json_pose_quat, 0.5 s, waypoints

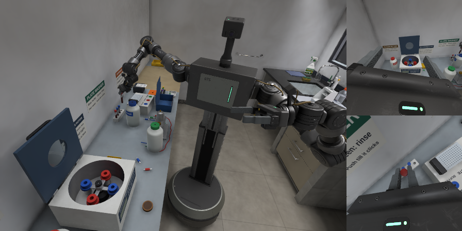R 76 -757 267, -10 -64 -76, -99 15 1, 18. L 546 159 644, 41 -91 -7, -87 -37 -32, 110. Base. Camera 1074 156 940, -76 -33 -56, -44 89 7
{"right": {"position": [0.076, -0.757, 0.267], "rotation": [0.266, 0.611, -0.712, 0.224], "gripper": 0.018}, "left": {"position": [0.546, 0.159, 0.644], "rotation": [0.270, 0.541, -0.491, 0.627], "gripper": 0.110}, "base": [0.000, 0.000, 0.000]}

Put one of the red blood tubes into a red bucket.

{"right": {"position": [0.248, -0.657, 0.258], "rotation": [0.181, 0.799, -0.491, 0.296], "gripper": 0.015}, "left": {"position": [0.547, 0.158, 0.644]}}
